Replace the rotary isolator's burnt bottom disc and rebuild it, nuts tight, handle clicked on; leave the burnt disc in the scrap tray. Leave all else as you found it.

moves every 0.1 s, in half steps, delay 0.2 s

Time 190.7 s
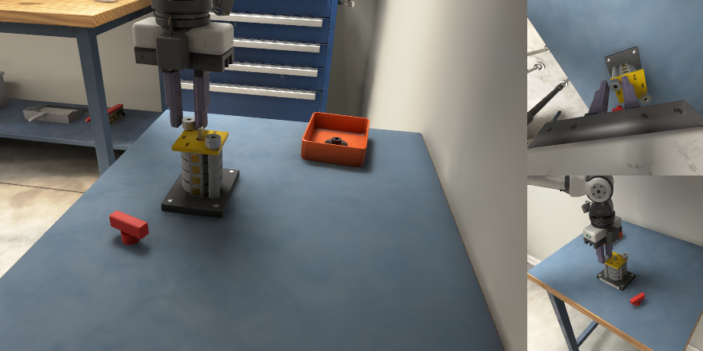C530 R477560383500600500598500480018e431485460

hold
hold
hold
R500500500500548500500
R500500500500594500500
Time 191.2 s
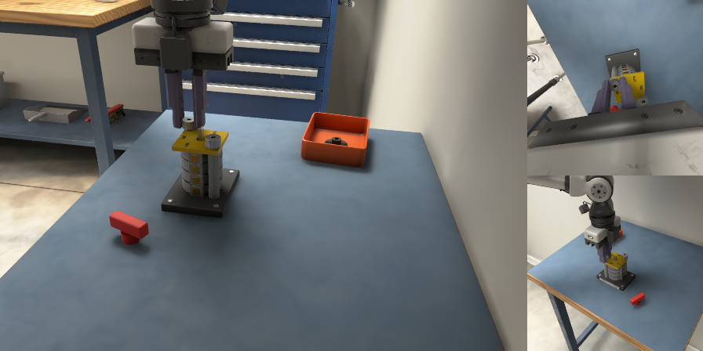C530 R477560383500600500599500486017e431485459

R500500500501620501500e504528507
R499500499501620501500
R499500499501620501500
R499500499501620501500
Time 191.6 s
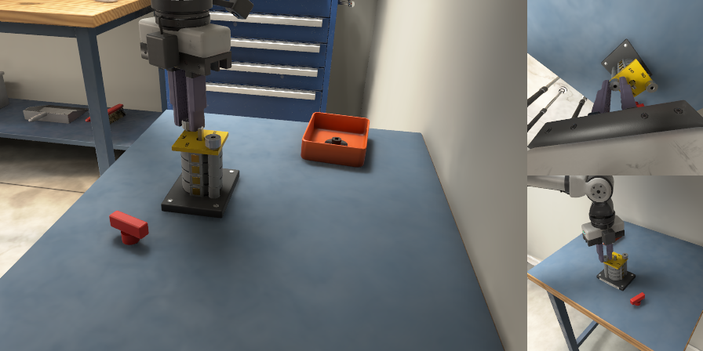C530 R477560383501600500573500431017e431488460

R499500499501622501500
R499500499501622501500
R499500499501622501500
R499500501501620501500
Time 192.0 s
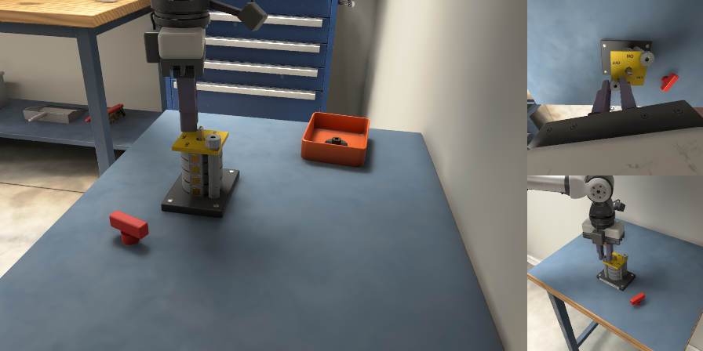C530 R477560383501600500498500400017e432492461

R499500501501620501500
R499500499501622501500
R499500499501622501500
R499500499501622501500
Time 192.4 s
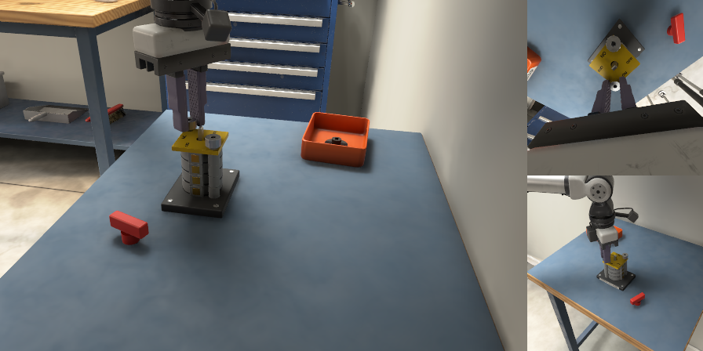C530 R477560383501600500425501434017e432495462

R500500500500620503500
R500500500500620503500
R500500500501622501500
R500498500501622501500
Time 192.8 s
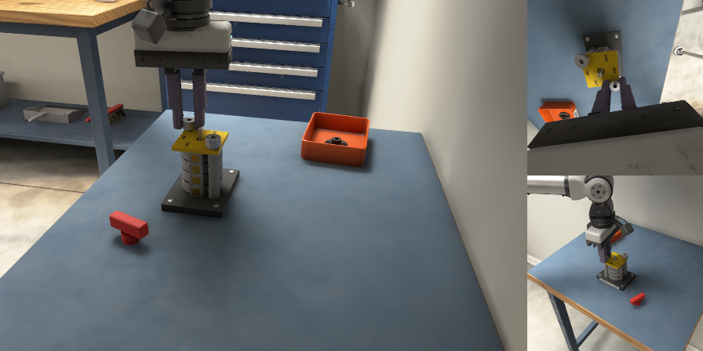C530 R477560383500600500401500512017e432497462

R500498500501622501500e501518501
R500498500501620501500
R500498500500620500500
R500498500500620500500
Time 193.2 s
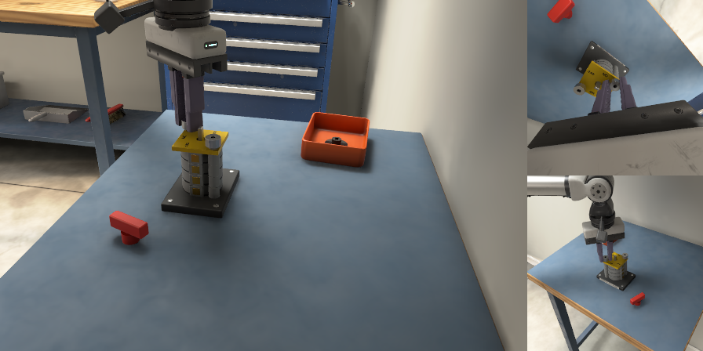C530 R477560383500600500443500582017e433500462

R500498500501622501500
R500498500501622501500
R500498500501622501500
R500498500500614500510
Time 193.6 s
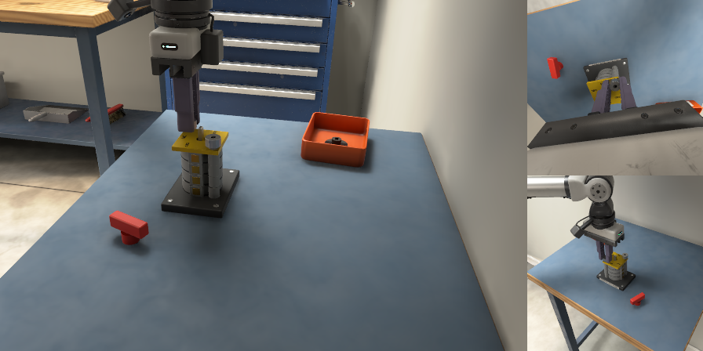C530 R477560383500600500523500597017e433502462

R500498500500574500507
R500498500500532500500
hold
hold
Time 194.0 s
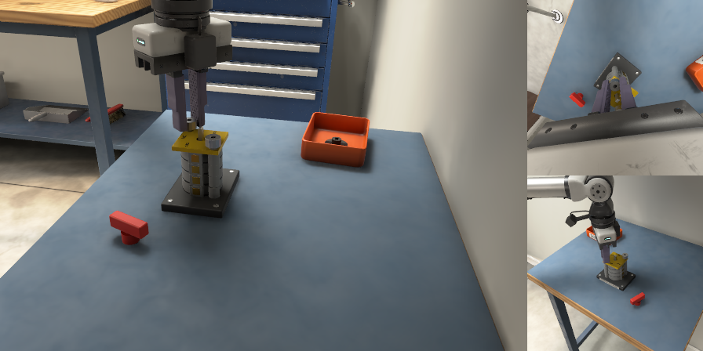C530 R477560384500600500577500564017e433503462

hold
hold
hold
R500502500500454500500
R500500500500408500500
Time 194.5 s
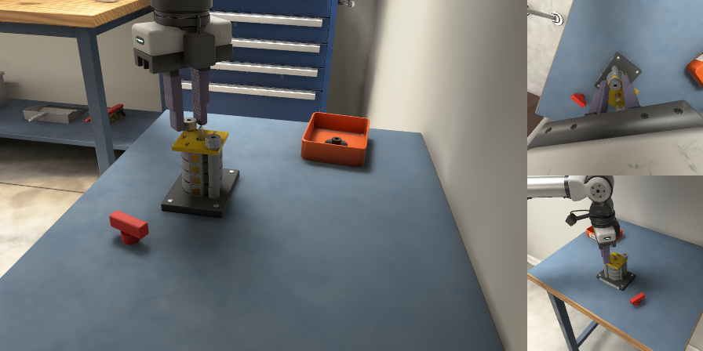C530 R477559383500600500577500564024e433503462

R500500500500382500500
R499500499500380500500
R499500499500380500500e500498500
R500500500499380499500
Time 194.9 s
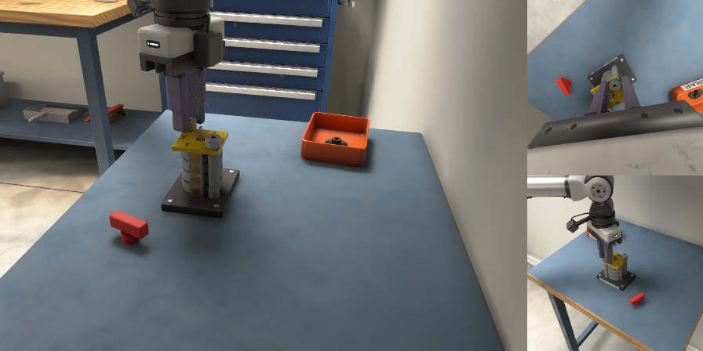C530 R477560383500600500527500596024e433501462

R500500500499380499500
R500500500500380500500
R500500500500380500500
R500500500500380500500
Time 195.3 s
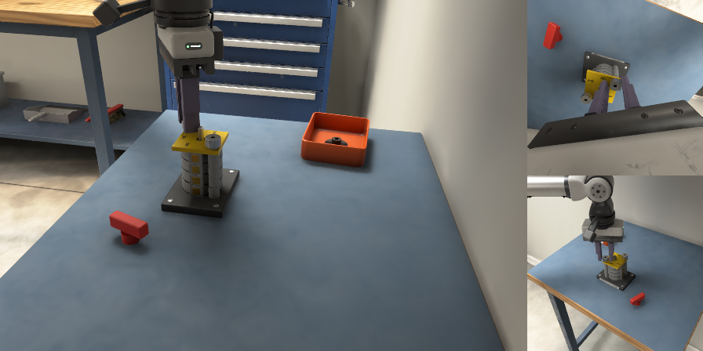C530 R477560383500600500456500590024e433501462

R500500500499380499500
R500500500499380499500
R500500500500380500500e497492503
R500500500500380500500
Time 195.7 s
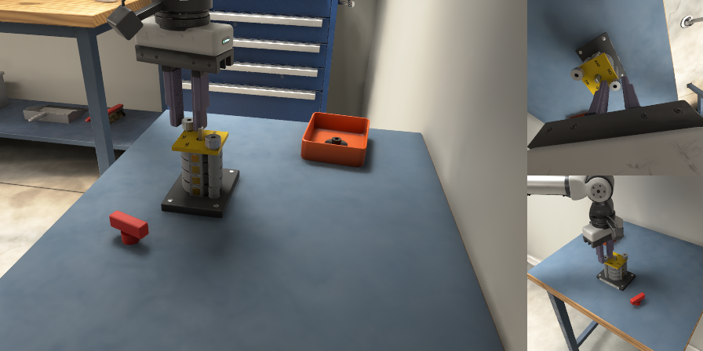C530 R477560383500600500404500529024e433498462

R500500500500380500500
R500500500499380499500
R500500500499380499500
R501500501500380500500
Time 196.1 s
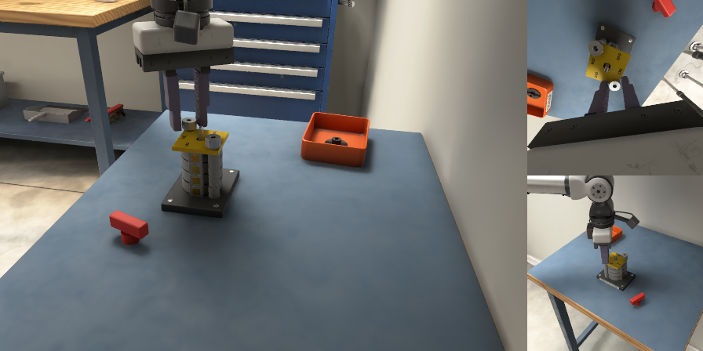C530 R477560383500600500414500448024e432496462

R500500500500380500500e500490497
R500500500500380500500
R500500500500380500500
R501500501501380499500
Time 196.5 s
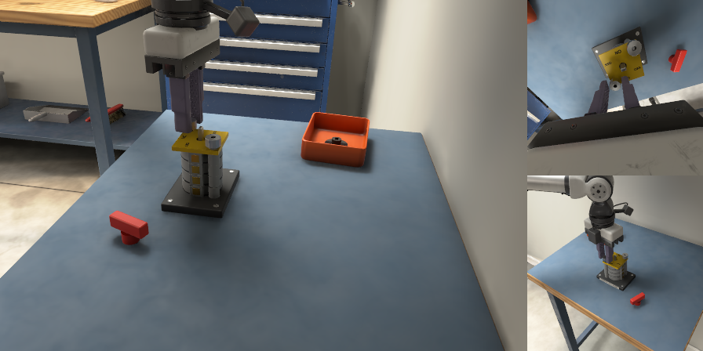C530 R477560383500600500480500402024e432493461

R500500500501380499500
R500500500499380499500
R500500500499380499500
R499500501500388500476
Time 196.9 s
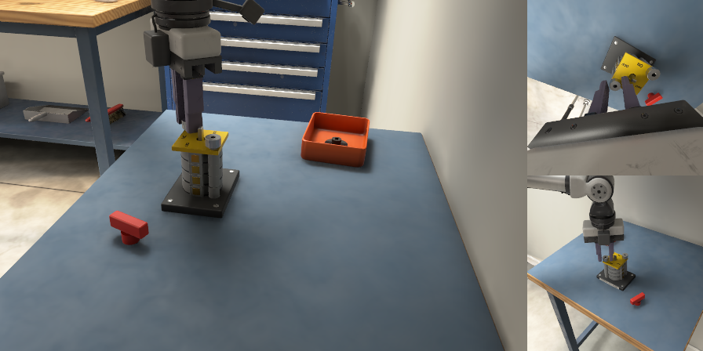C530 R477560383500600501559500419024e432490460

R499500501500422500500e499494499
R500498500500458500500
R500500500
R501500499500496500500
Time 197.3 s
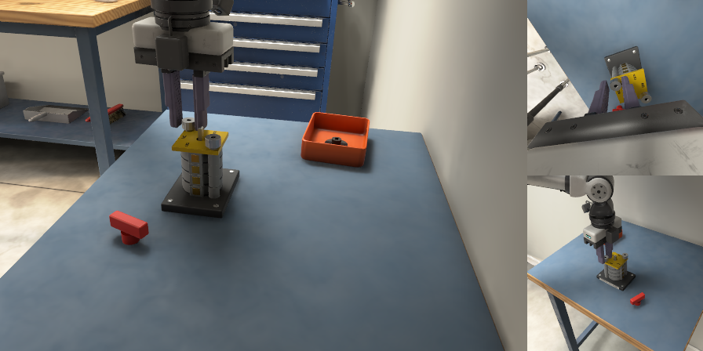C530 R477560383500600500598500479024e431486460

hold
hold
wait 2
R500500500500546500500
R500500500500594500500
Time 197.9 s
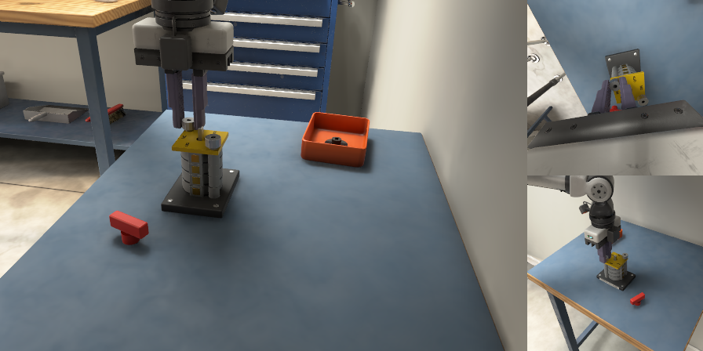C530 R477560383500600500599500486017e431487460

R499500499500620500500
R499500499500620500500
R499500499501620501500
R499500499501622501500
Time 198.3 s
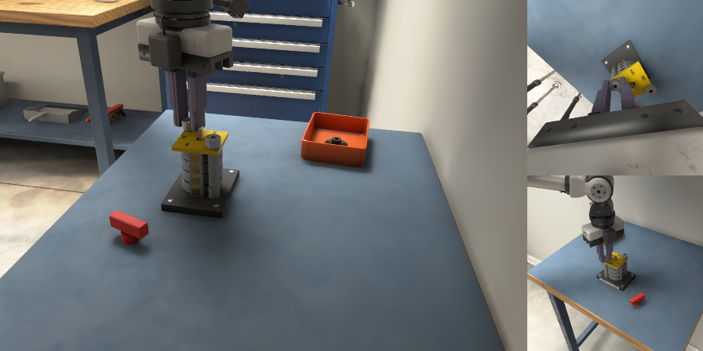C530 R477560383501600500580500439017e431489460

R499500499501622501500
R499500499501622501500
R497500500501622501500
R497500500501622501500
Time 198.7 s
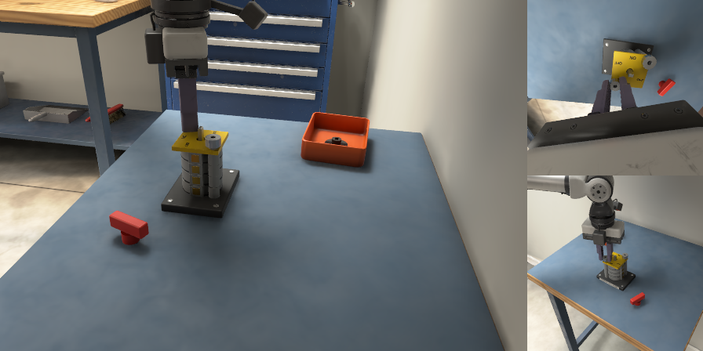C530 R477560383501600500508500400017e432492461

R497498500501622501500
R497498500501618501500
R499498501501602501500
R499498501501582501500
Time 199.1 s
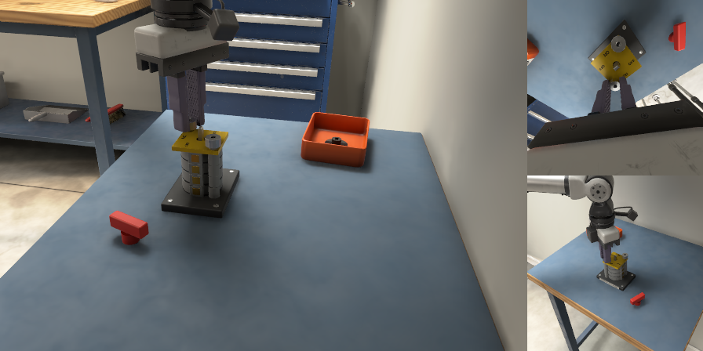C530 R477560383501600500424501435017e432496462

R499498501501556501500
R500498500501536501500
R500498500501526501500
R500498500501524501500
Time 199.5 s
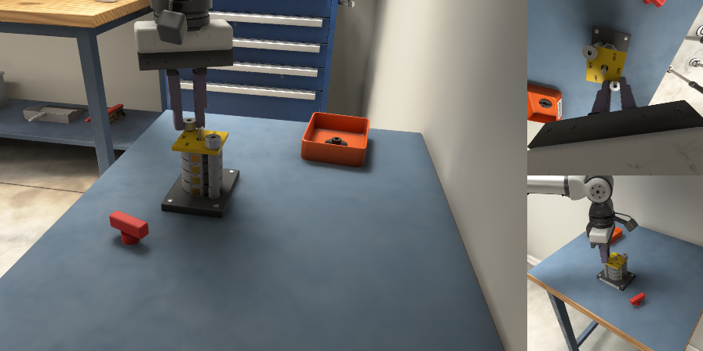C530 R477560383501600500403501477017e432497462

R499498501500524500500
R500500500500500500500
R500500500500490500500
hold
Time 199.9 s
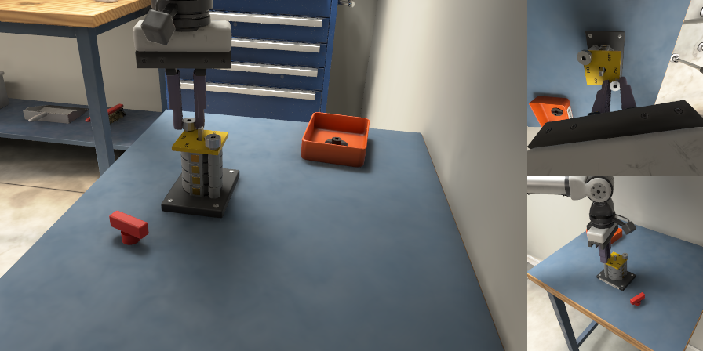C530 R477560383500600500400500494017e432497462

hold
hold
R500500500500500500510
R500500500500500500507
hold
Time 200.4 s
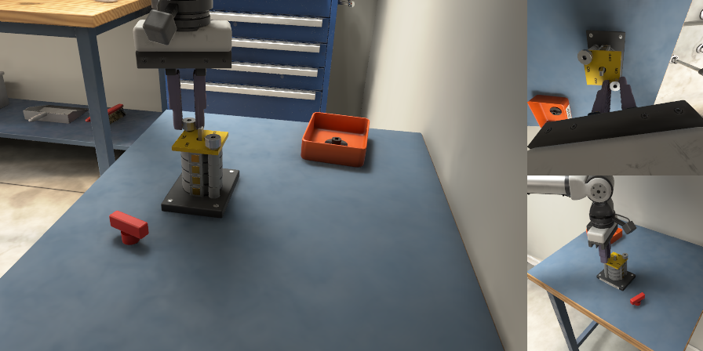C530 R477560383500600500401500489017e432497462

hold
hold
hold
hold
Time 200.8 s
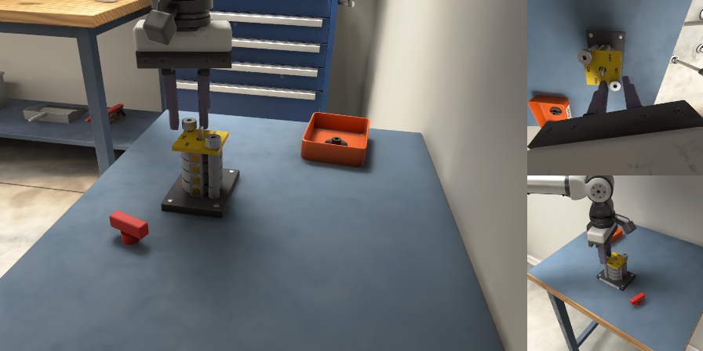C530 R477560383500600500401500489024e432497462

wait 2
R500480500500498500500
R499462496500494500512
R493458481500484500500
R482472461500472500500
R472494433500452500500
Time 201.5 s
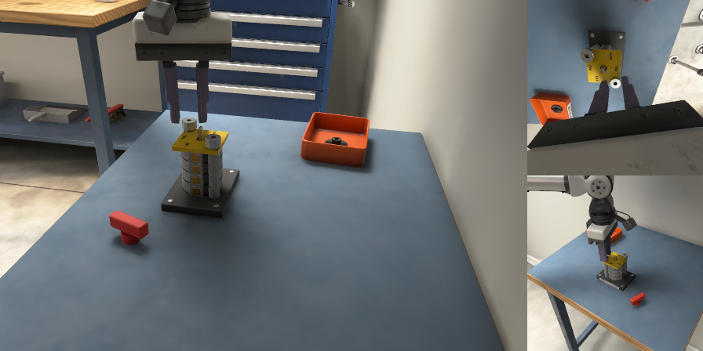C530 R477556383500600500401500487024e432495462

R463514410500434500500
R458534399500422500500
R458544399499416499500
R462554412499424499500
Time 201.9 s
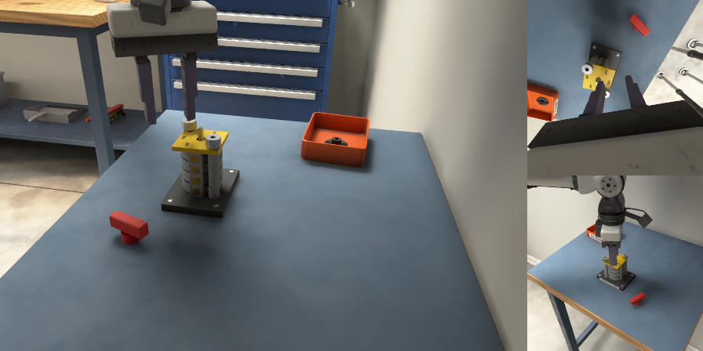C530 R472554371500600500409500458036e436492454

R470558429497436500500
R482552456499458501500
R493540479500476500500
R499522493500490500500
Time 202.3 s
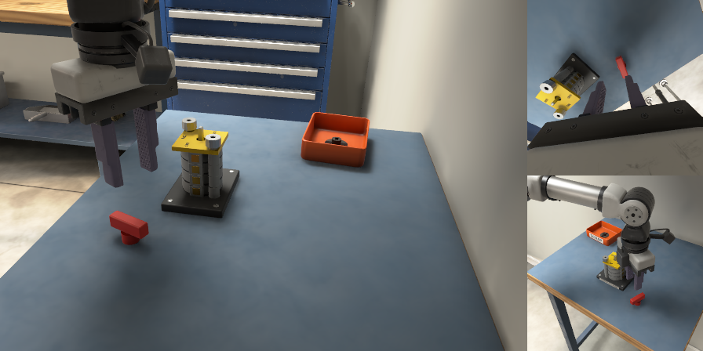C530 R465564353500600500442500419036e442494440

R499508499
hold
hold
hold
